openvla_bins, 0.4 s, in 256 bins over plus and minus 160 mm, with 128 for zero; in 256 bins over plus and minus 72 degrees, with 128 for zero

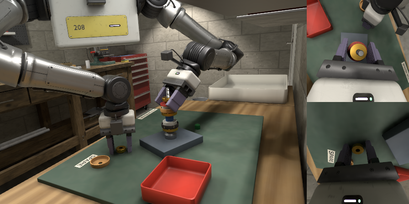R -95 131 641, 7 97 25, 99 -9 7, 40. L 39 4 633, -56 82 -15, -50 -18 85, 50. Base. Camera 306, -8 -97 -25

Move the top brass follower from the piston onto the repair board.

135 94 120 137 137 130 168 125 84 117 128 128 128 119 128 128 128
